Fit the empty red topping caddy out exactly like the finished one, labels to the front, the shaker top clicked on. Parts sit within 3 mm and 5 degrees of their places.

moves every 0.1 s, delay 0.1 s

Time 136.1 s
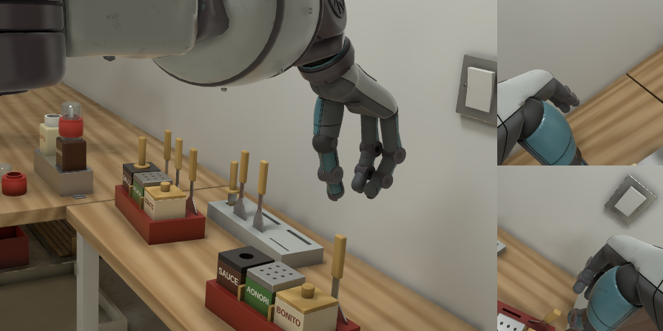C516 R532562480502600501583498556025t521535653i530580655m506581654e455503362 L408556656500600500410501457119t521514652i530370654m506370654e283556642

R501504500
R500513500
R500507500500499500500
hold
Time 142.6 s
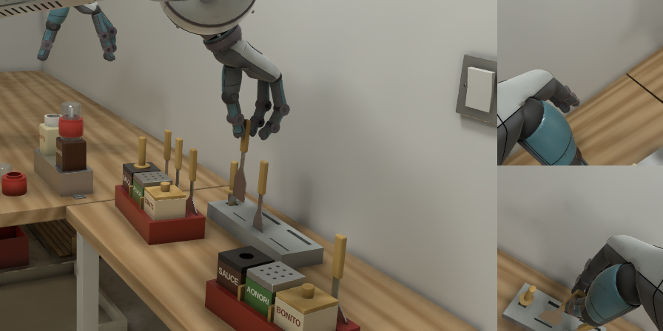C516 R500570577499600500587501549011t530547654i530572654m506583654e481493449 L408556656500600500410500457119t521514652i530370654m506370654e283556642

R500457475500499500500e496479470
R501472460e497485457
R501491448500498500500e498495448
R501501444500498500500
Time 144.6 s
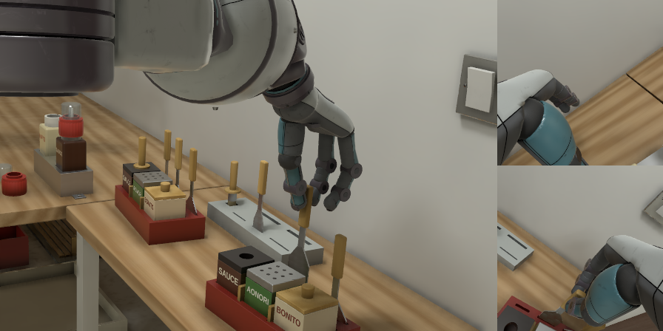C516 R522576494500600501580499560011t530547654i530572654m506583654e461504369 L408556656501600500410501457119t521514652i530370654m506370654e283556642

hold
hold
hold
R502499500
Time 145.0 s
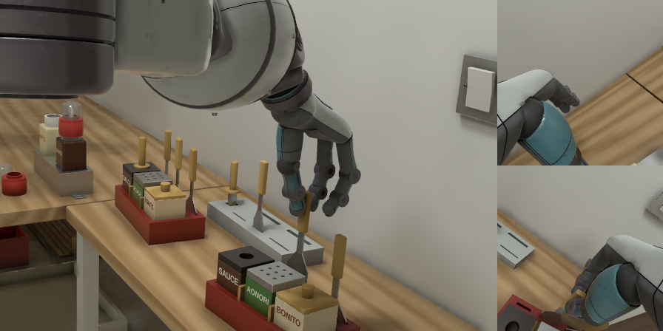C516 R521577495500600501580499560011t530547654i530572654m506583654e462505370 L408556656500600500410501457119t521514652i530370654m506370654e283556642

R503499500
R503500501
R502500501
R501501500
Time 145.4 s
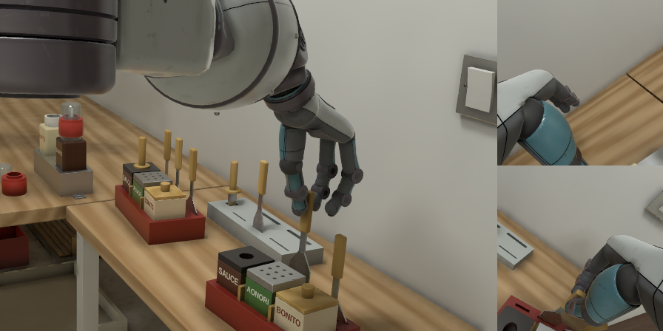C516 R522577495500600501580499560011t530547654i530572654m506583654e462505370 L408556656500600500410500457119t521514652i530370654m506370654e283556642

R501502500
R500504500
R500504500
R500504500
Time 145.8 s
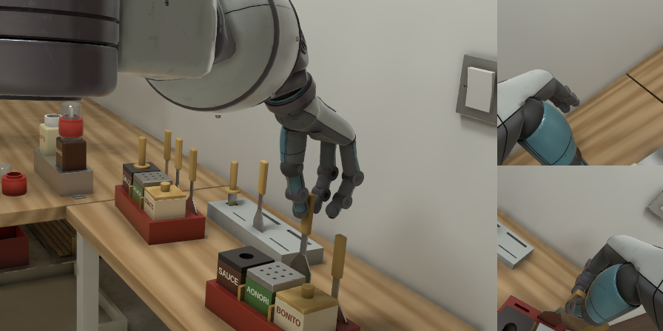C516 R523578495500600501580499560011t530547654i530572654m506583654e462505370 L408556656500600500410501457119t521514652i530370654m506370654e283556642

R500504500
R500503500
hold
hold
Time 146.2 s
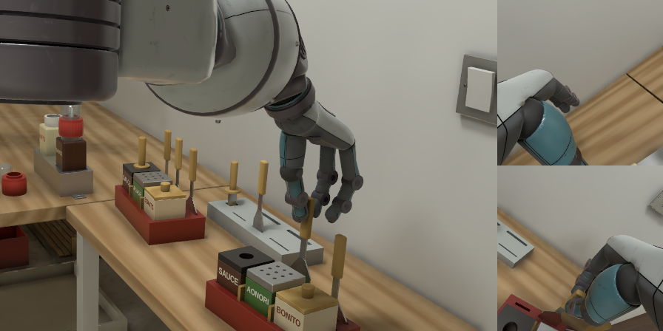C516 R523580495500600501580499560011t530547654i530572654m506583654e462506370 L408556656500600500410501457119t521514652i530370654m506370654e283556642

hold
R500504500
R499509499500501500500
R499513499500502500500
R498513499
R498512500500502500500
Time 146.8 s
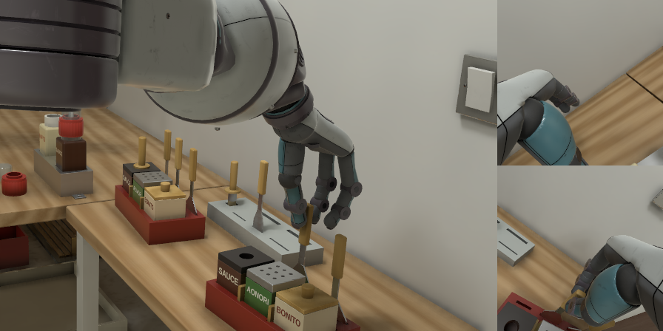C516 R522583495500600501581499559011t530547654i530572654m506583654e463507370 L408556656500600500410501457119t521514652i530370654m506370654e283556642

R499511499
R499507500500501500500
hold
hold
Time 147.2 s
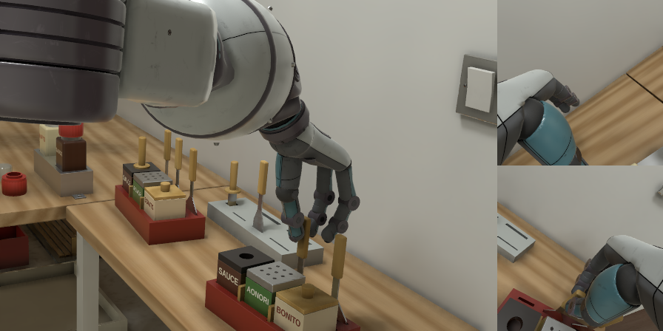C516 R522587494500600501582499557011t530547654i530572654m506583654e463509371 L408556656500600500410500457119t521514652i530370654m506370654e283556642

hold
Rt506494500i500504500
Rt508495499i499504500
Rt508496498i499504500
Rt502494499i499504500
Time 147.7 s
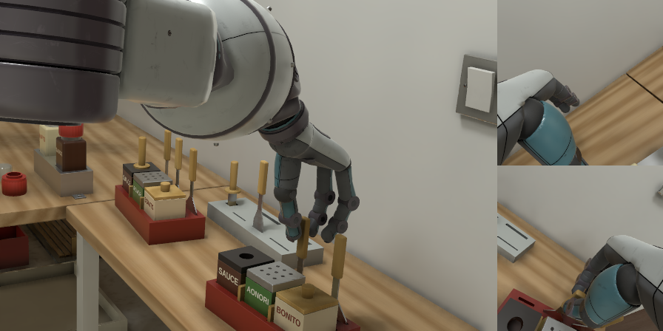C516 R522587494500600501582499557015t534544654i530574654m506583654e463509371 L408556656500600500410501457119t521514652i530370654m506370654e283556642

Rt495494501i500505500
Rt493496502i501503501
Rt494499501
hold
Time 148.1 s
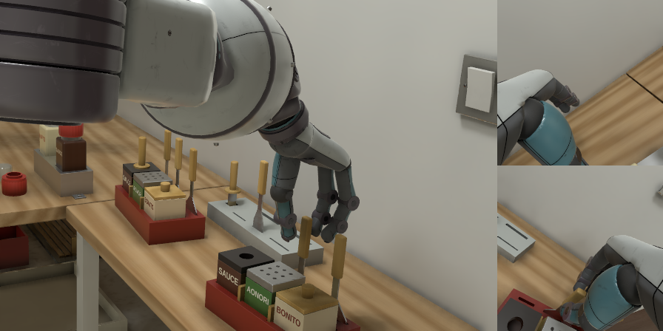C516 R522587494500600501582499557024t533538654i530580654m506583654e463509371 L408556656500600500410501457119t521514652i530370654m506370654e283556642

Ri500499500
Rt499501500
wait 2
R500492500t491497499i500501500m500497500e499494499
R500484500e498492498
R500475500e497490497
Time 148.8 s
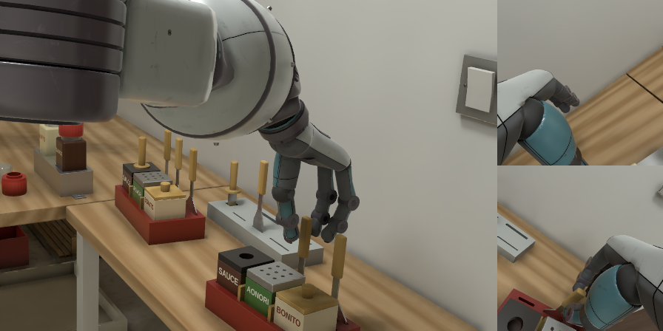C516 R522587494500600501582499557022t530539654i530579654m506583654e463508371 L408556656500600500410501457119t521514652i530370654m506370654e283556642

R499471499t498499500e498491497
R500462499e495487496
R500456500e495485496
R501451500e496485498
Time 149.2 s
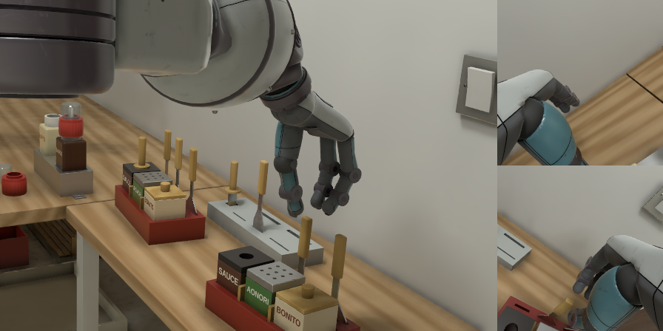C516 R522575494501600501582499557024t521536653i530580655m506581654e461504369 L408556656500600500410500457119t521514652i530370654m506370654e283556642

R500457500500500500500e496486498
R500479500
R500505500
R501513500
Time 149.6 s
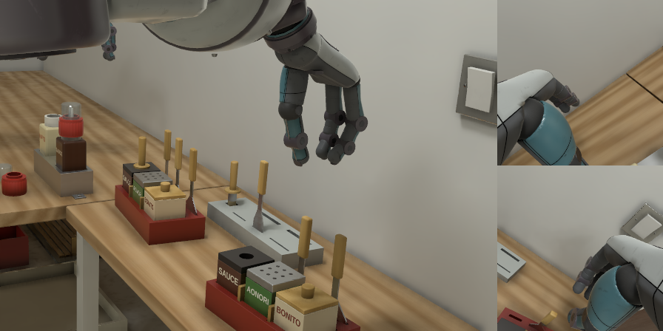C516 R522558494501600501582498557024t521536653i530580655m506581654e460499369 L408556656501600500410501457119t521514652i530370654m506370654e283556642

hold
hold
R499500500
hold
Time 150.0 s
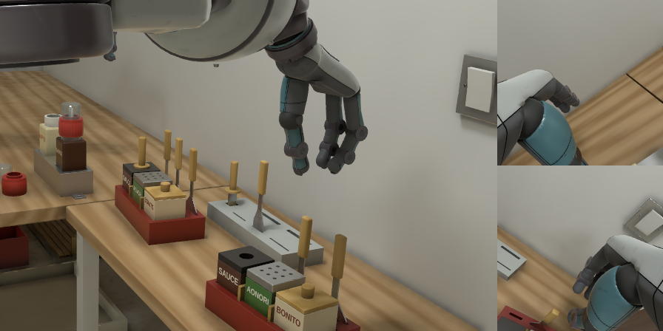C516 R522562494501600501582499557024t521536653i530580655m506581654e460500369 L408556656500600500410500457119t521514652i530370654m506370654e283556642

hold
R500492500t500498500i500502500m500502500
R499485504
R496484520
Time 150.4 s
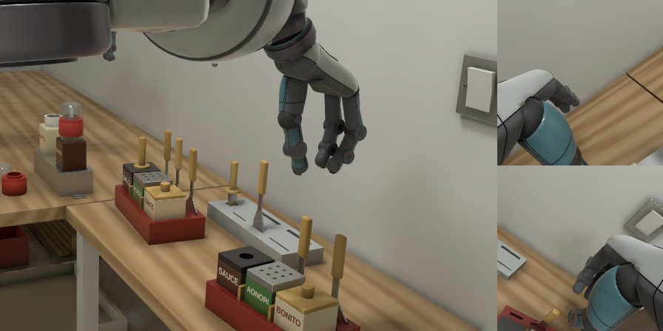C516 R522561494501600501582499557025t521536653i530580655m506581654e460500369 L408556656500600500410500457119t521514652i530370654m506370654e283556642

R492493538500501500500e517485532
R490503552499502500500
R490509558499503500500
R488515559e524493552
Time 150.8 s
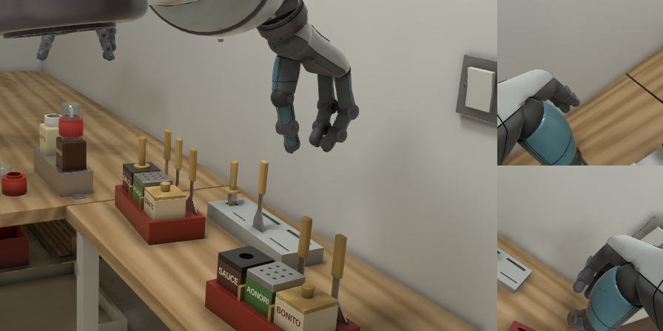C516 R519557507501600501583499556028t521534653i530582655m506582654e466495379 L408556656500600500410501457119t521514652i530370654m506370654e283556642

R488515558500502500500e522494555
R488515556500502500500e519494555
R488514556500502500500e517498555
R488514557500502500500e515501557
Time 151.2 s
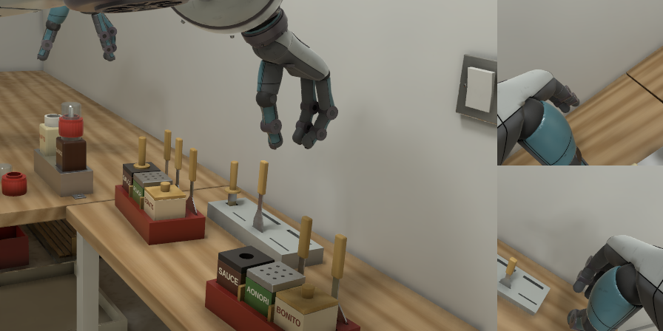C516 R515563530500600500585500553028t521534653i530582655m506582654e475492401 L408556656500600500410500457119t521514652i530370654m506370654e283556642

R488517557500502500500e513504558
R490518554501502500500e510505555
R491521547501502500500e506506551
R493521533
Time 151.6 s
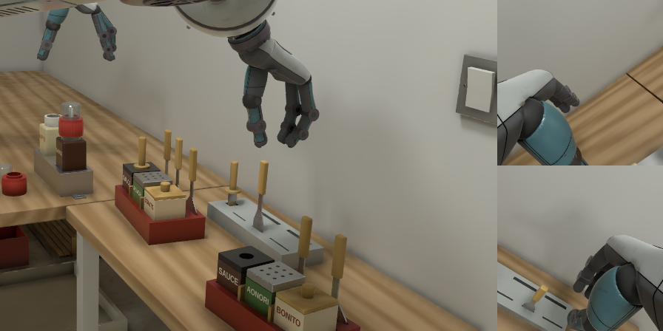C516 R510569553499600500586501551028t521534653i530582655m506582654e480493424 L408556657500600500410500457119t521514652i530370654m506370654e283556642

R496517519500501499500
R499510506
hold
hold
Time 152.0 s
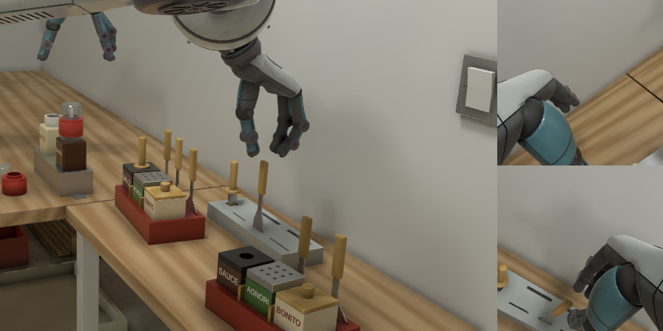C516 R508577562500600499587501549028t521534653i530582655m506582654e482496435 L408556657500600500410500457119t521514652i530370654m506370654e283556642

hold
hold
hold
R500506501t500499500i500501500m500501500
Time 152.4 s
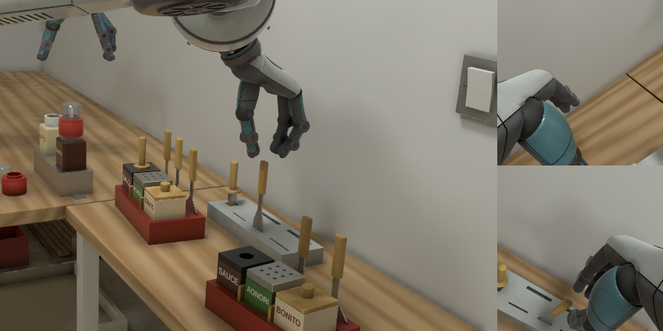C516 R508577562500600500587500549028t521534653i530582655m506582654e482496435 L408556656500600500410501457119t521514652i530370654m506370654e283556642

R500512501
R500520501
R500521501
R500521500e502510502
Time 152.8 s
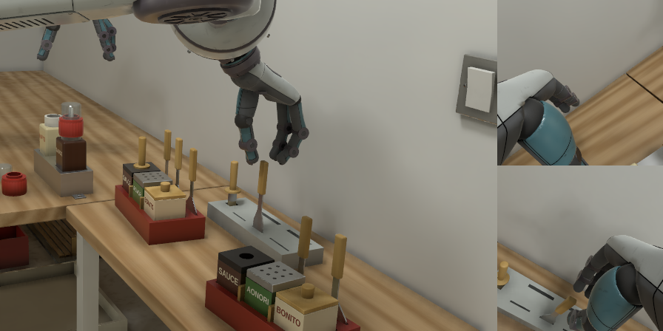C516 R508581562500600500587500549030t521533653i530583655m506583654e482499435 L408556656500600500410501457119t521514652i530370654m506370654e283556642

R500517500e501506503
R500510500
R500501501501500500500
hold
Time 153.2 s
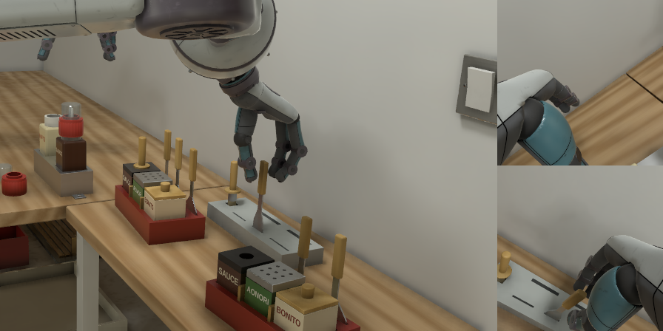C516 R508587563500600500587500549030t521533653i530583655m506583654e483501436 L408556656501600500410501457119t521514652i530370654m506370654e283556642

hold
hold
Rt506504501i501496500
Rt506504502i501494500
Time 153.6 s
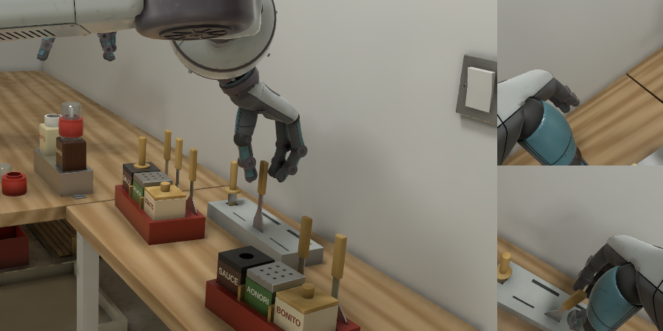C516 R508588563500600500587500549030t521533653i530583655m506583654e483502436 L408556656500600500410500457119t521514652i530370654m506370654e283556642

Rt506504501
Rt504507500i499493499
Rt503509499i499493498
Rt502509499i499493498
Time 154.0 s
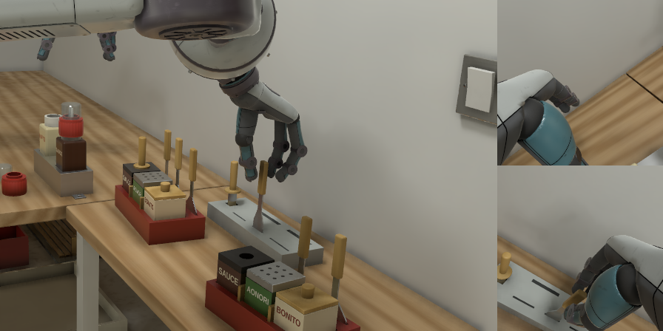C516 R508588563500600500587500549019t528540654i531575654m506583654e483502436 L408556656500600500410501457119t521514652i530370654m506370654e283556642

Ri500493498
Rt500506499i500494498
Rt501509498
Rt502512497
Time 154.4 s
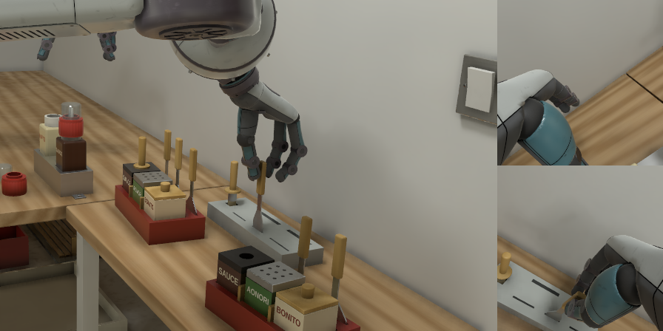C516 R508588563500600500587500549013t529544654i530571653m506583654e483502436 L408556656500600500410501457119t521514652i530370654m506370654e283556642

Rt502514496
hold
Rt502511497
R500496500
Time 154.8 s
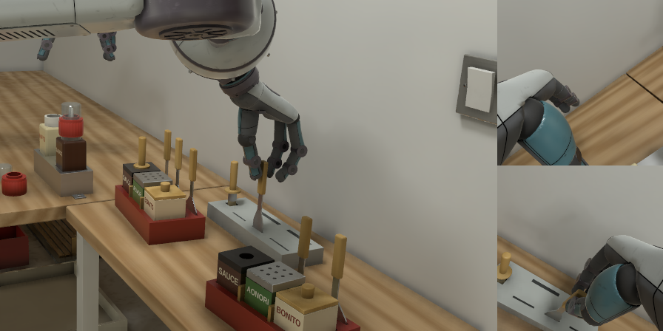C516 R508588563500600500587500549010t530548654i531573653m506583654e483502436 L408556656500600500410501457119t521514652i530370654m506370654e283556642

R500489500
R501480499
R501475496e497485494
R501474485500499500500
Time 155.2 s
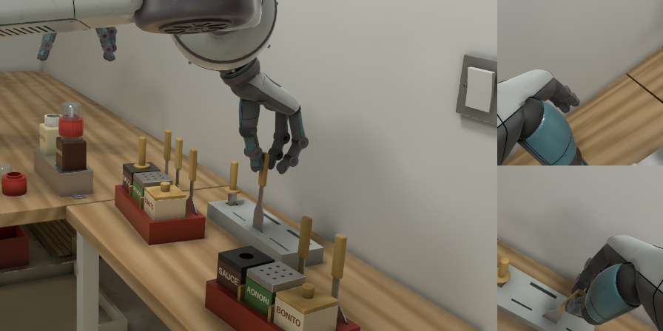C516 R508584563499600500587500549010t530548654i531574654m506583654e483500435 L408556656500600500410500457119t521514652i530370654m506370654e283556642

R502477468500498500500
R503487452500497500500
R504489444501496500500e492498441
R504492442501496500500e488499440
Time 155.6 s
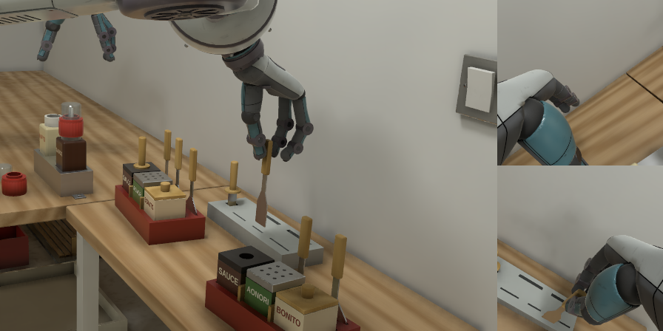C516 R509575549500600500585500552010t530548654i531574654m506583654e481496423 L408556657501600500410501457119t521514652i530370654m506370654e283556642

R503494442500496500500e485502440
R504493444500496500500e482501440
R504496444500496500500e480504442
R504498445500496500500e478507444
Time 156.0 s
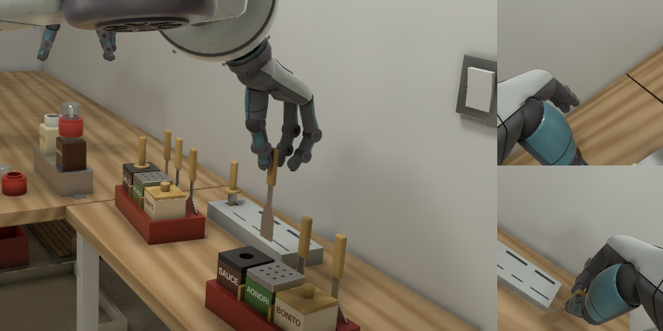C516 R510572529501600501583499556010t530548654i531574654m506583654e475496398 L408556656501600500410501457119t521514652i530370654m506370654e283557642

R504503449500496500500e478510449
R503513460500497500500e483512463
R502515479
R501513494
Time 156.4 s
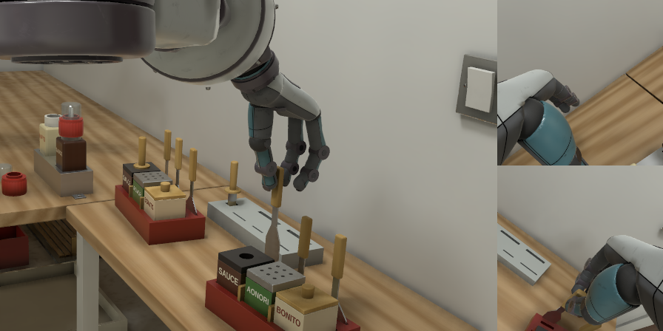C516 R512574508501600502580498560010t530548654i531574654m506583654e467500379 L408556656501600500410501457119t521514652i530370654m506370654e283557642

R500509500
hold
hold
hold
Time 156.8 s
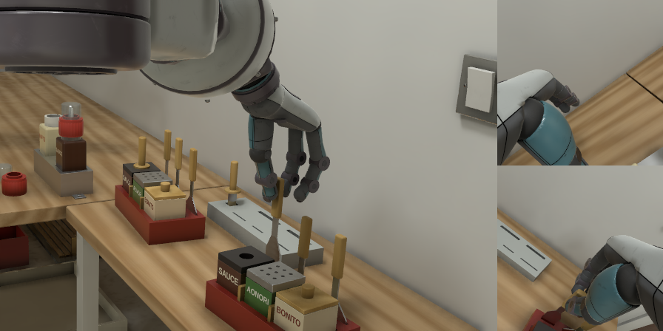C516 R512577507501600502579498561010t530548654i531574654m506583654e466502377 L408556657500600500410500457119t521514652i530370654m506370654e283556642

hold
R500501500
R501502500
R501503499
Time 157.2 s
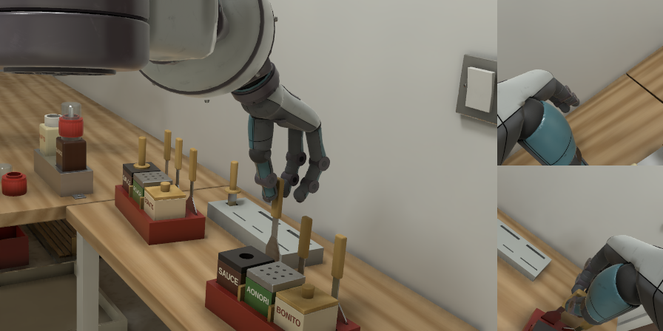C516 R512577507501600502580498561010t530548654i531574654m506583654e466502377 L408556656500600500410501457119t521514652i530370654m506370654e283556642

R501503499
R500503499
R500504500
R500504500
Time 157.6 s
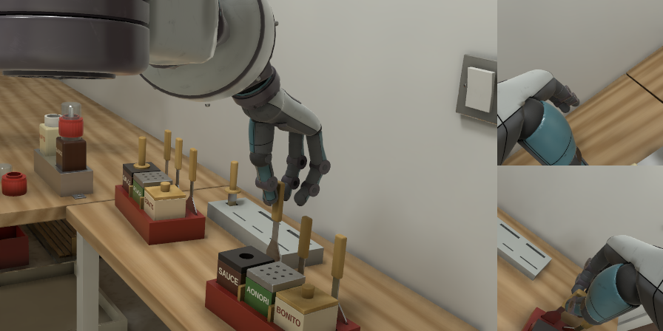C516 R512579506501600502580498561010t530548654i531574654m506583654e466503377 L408556656500600500410501457119t521514652i530370654m506370654e283556642

R500504500
R500502500
hold
hold
